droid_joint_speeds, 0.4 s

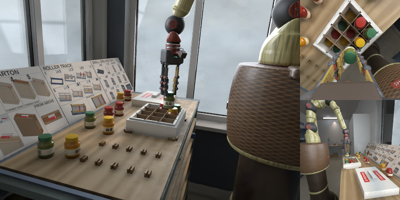R joints -12 9 46 106 0 20 47, 445 87 193, 0 0 -100, -58 -82 0, 39. Torso joints 418. Base. Camera 102 972 395, 43 -87 -26, -89 -46 6

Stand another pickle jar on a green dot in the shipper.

[-0.01, 0.05, 0.08, 0.01, 0.00, -0.14, 0.01, 0.77, 0.000, 0.000, 0.000, 0.000]
